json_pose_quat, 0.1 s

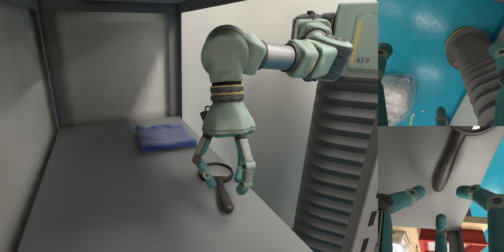R 673 -274 1009, 17 15 -97, -35 93 8, 52, tips 0 -34 146, 29 17 146, -29 17 146. L 418 142 1151, 0 0 -100, 0 -100 0, 142, tips 0 82 147, 71 -41 147, -71 -41 147. Camera 1093 -154 1275, -84 -42 -34, -44 90 0
{"right": {"position": [0.673, -0.274, 1.009], "rotation": [0.100, -0.173, 0.978, 0.059], "gripper": 0.052, "thumb": [0.000, -0.034, 0.146], "index": [0.029, 0.017, 0.146], "middle": [-0.029, 0.017, 0.146]}, "left": {"position": [0.418, 0.142, 1.151], "rotation": [0.001, 1.000, 0.001, -0.001], "gripper": 0.142, "thumb": [0.000, 0.082, 0.147], "index": [0.071, -0.041, 0.147], "middle": [-0.071, -0.041, 0.147]}}

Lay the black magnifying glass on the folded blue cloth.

{"right": {"position": [0.657, -0.283, 1.008], "rotation": [0.037, -0.235, 0.971, 0.020], "index": [0.030, 0.017, 0.146]}}
